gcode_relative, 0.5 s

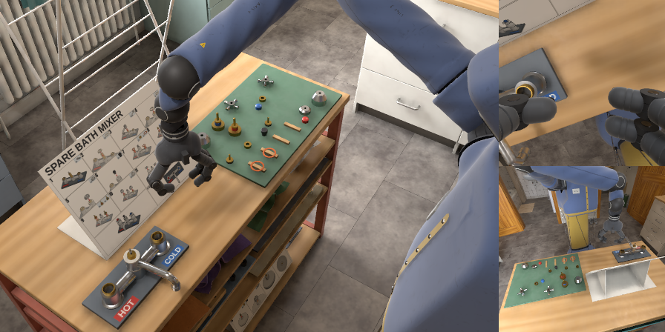R 740 29 173, -1 3 -100, -53 -85 -2, 47, tips 0 -35 158, 15 34 160, -15 34 160. Base. Camera 175 694 1192, 33 -59 -74, -88 -48 -1

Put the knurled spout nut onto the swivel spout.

G91 G1 X-22.6 Y-140.7 Z-13.2 A-0.7 B-0.1 C-11.5 S46.6
